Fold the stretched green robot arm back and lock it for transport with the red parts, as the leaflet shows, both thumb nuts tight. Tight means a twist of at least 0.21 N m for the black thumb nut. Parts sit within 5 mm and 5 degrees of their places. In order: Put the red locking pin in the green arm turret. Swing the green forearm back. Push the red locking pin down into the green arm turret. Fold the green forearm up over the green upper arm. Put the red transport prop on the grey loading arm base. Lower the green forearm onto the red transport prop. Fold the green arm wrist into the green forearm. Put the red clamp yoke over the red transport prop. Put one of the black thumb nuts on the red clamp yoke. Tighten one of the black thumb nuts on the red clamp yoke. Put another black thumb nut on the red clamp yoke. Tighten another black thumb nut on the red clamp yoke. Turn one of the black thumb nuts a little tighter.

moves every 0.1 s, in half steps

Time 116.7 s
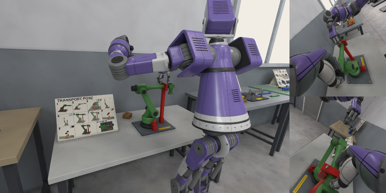C517 R540560555496600492408494460050t515510624i524575625m506575626r490540566e626539544 L483537511498600497437497422020t515472624i524439625m506436625r490457556e471521430

Rt500504500
Rt500504500
hold
Rt499503500
R500490500 L513502509496496498500
R500464500 L542510536488486493500
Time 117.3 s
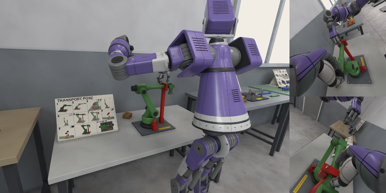C517 R540560555497600492408494460045t515515624i524575625m506575626r490540566e626538544 L484537511498600496438496422020t515472624i524439625m506436625r490457556e471521431

R504442502 L570516560481474490500
R512436504499502502500t500501500 L583520571479470489500
R527440505501504503500t500502500 L584520572479468489500t500487497m500508497
R538446504501506503500t500503500 L583518571481466490500t500488497i499504499m500507497
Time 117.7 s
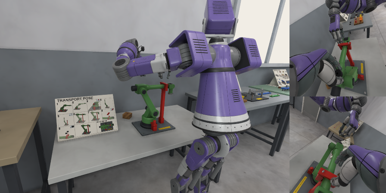C517 R543548555495600493408493462044t515516624i524575625m506575626r490540566e627534546 L500541524508598482454488412020t515472624i524439625m506436625r490457556e474525448

R548454507501508503500t500503500 L579514573483466493500t500486496i499505499m500508497
R553460512501510503500 L579514578483464498500t501484495i499506498m500509496
R556470514501510503500 L573512577486464501500t501482495i499507498e535492584
R557482516499510502500 L567508569491464504500t501483495m500510496
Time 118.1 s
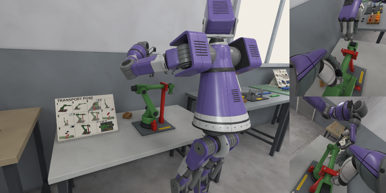C517 R553539558493600494406491468041t515519624i524575625m506575626r490540566e636532547 L516544539516595473476477406019t515472624i524439625m506436625r490457556e481525466

R558496519500512500500 L559502560496462507500
R559512522500514500500 L553500553502462510500
R558524524501514498500e565508489 L547498548506462510500
R558530526501514498500 L544496541510464512500t501485496m499509497
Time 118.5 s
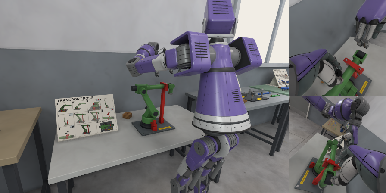C517 R565541562492600495403491477041t515519624i524575625m506575626r490540566e648533545 L528544551517596477504476403019t515472624i524439625m506436625r490457556e488524478

R558530528501514498500 L539496537510464515500t501484495m499509496
R556530527502514496500 L534494534509464516500t501483495m500510496
R556530527503514495500 L528498528509466516500
R556530527502512492500 L520498522513468518500
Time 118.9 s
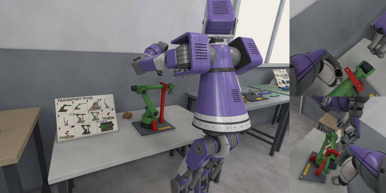C517 R577547568494600497401494487041t515519624i524575625m506575626r490540566e659534542 L535544558511598487531484406019t515472624i524439625m506436625r490457556e494522486

R557532525502510492500 L518502518512468520500t501485496i499506498m500509496
R554530526502510492500 L514504516510468519500t501483495i498507498m499510496
R556532527503512490500 L512508515511472517500t500488497i499505499m499508497
R556532527503512490500 L511518513509478514500i499504499
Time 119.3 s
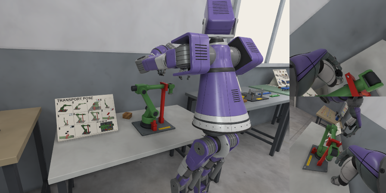C517 R590554573500600499400500495041t515519624i524575625m506575626r490540566e668534538 L537544562500600497552498415020t515472624i524439626m506436625r490457556e500521491

R547526522502508492500 L507524508506468510500e526498518
R525514513 L504516505504436505500m500507497e537468533
R509504505 L502504501504410502500i499505498m500508497e549434544
L502502501502398501500t501485496i499506498e561406548
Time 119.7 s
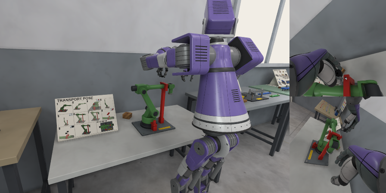C517 R596557576503600500400503498041t515519624i524575625m506575626r490540566e671534536 L538548563496600499582503443020t514472624i524439625m505436625r490457556e508515498

L500498500504400502500t501484495i498506498m500509496e567396540
L498496499504408502500t501483495i498507498m500510496e572412531
L498496499504426500500e563440522
L499496502503460499500
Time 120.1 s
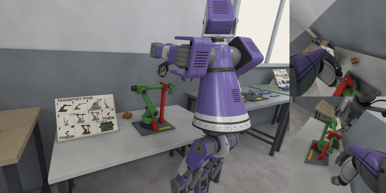C517 R596557576503600500400503498041t515519624i524575625m506575626r490540566e672533536 L538548563496600499600504504019t515472624i524439625m505436625r490457556e521498504

hold
Lt501485496i499506498m500509497
Lt501488497i499504498m500507497
L500506500
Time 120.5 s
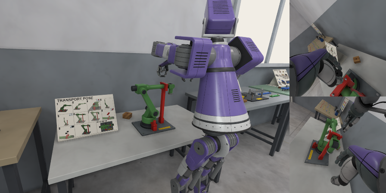C517 R596557576503600500400503498041t515519624i524575625m506575626r490540566e671533536 L538547564496600499599504510020t515472624i524439625m505436625r490457556e523497505

L502518501503502499500i499505499e497502501
L502528501e497498501
L501530503503500499500e500498500
L501528503
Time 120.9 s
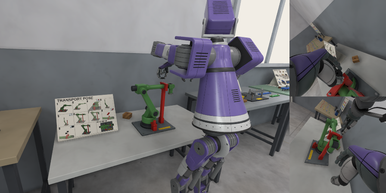C517 R596557576503600500400503498041t515519624i524575625m506575626r490540566e672534536 L538552564497600501599503510020t515472624i524439626m505436625r490457556e523497505

L501516503501500498500
L500512500501500498500
L498506499
L500506500
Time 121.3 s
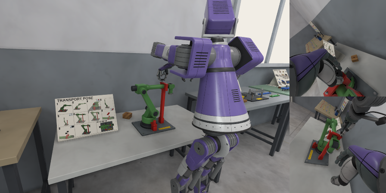C517 R596557576503600500400503498041t515519624i524575625m506575626r490540566e672534536 L538555564497600502599502510020t515472624i524439626m505436625r490457556e522498505

L500506500
L500508500
L500508500
L500506500
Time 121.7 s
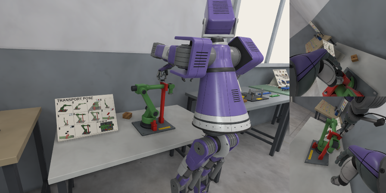C517 R596557576503600500400503498041t515519624i524575625m506575626r490540566e672534536 L538557564498600502599502510020t515472624i524439626m505436625r490457556e522499505

hold
hold
L499502497498500499500
L500502496497502496500e496488498
L500504496497516496500e488476493
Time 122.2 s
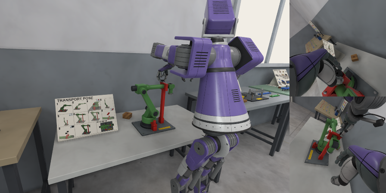C517 R596557576503600500400503498041t515519624i524575625m506575626r490540566e671534536 L538557564498600501600501509020t515472624i524439626m505436625r490457556e522499505

L500504496497530496500t500486497i499506498
L500502496498538499500t499487497m501507498
L500504496498544499500t498485496
L499504497498568499500t498484495i498507497m500508497
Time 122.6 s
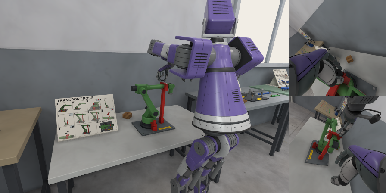C517 R596557576503600500400503498041t515519624i524575625m506575626r490540566e672534536 L538557563499600500599501489020t516472625i524439626m506436625r490457556e517495502

L499504497498596499500t498483495m500509497
L499504497500614500500t499483495i498507498
L497504496500618500500m500509497
L497504496500618500500e416500431
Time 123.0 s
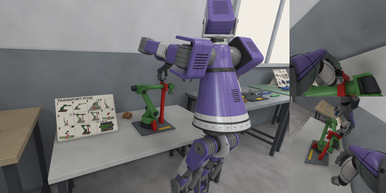C517 R596557576503600500400503498041t515519624i524575625m506575626r490540566e672534536 L539557563499600500562500422019t515472624i524439625m507436625r490457556e500493492

L496504498498614499500
L496504498498606499500
L496504498501598498500e459512458
L496504498501594498500
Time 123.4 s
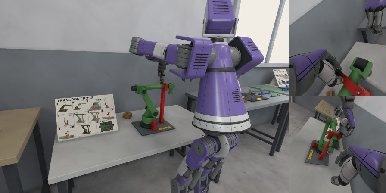C517 R596557576503600500400503498041t515519624i524575625m506575626r490540566e672534536 L539557563499600499491499400019t515472624i524439625m506436625r490457556e489494482

L496504500501586498500
L496504503500582500500
L496504503500584500500e503560511
L499502502500590500500e516584525
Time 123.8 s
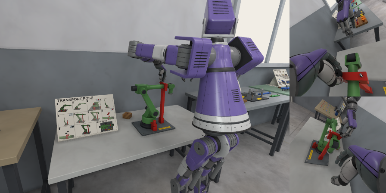C517 R596557576503600500400503498041t515519624i524575625m506575626r490540566e672534536 L538557563499600500437499423019t514472624i524439625m506436625r490457556e487501481

L499504502501590498500
L499504502499574497500
L500502500498556499500
L500502500500530500500
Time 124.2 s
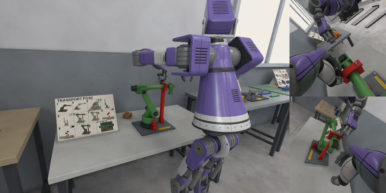C517 R596557576503600500400503498041t515519624i524575625m506575626r490540566e672534536 L538557563500600500407500462019t514472624i524439625m506436625r490457556e494511488

hold
L498502499
hold
Lt500488497i499505499m500507498
Lt500492498i500503499m500504499
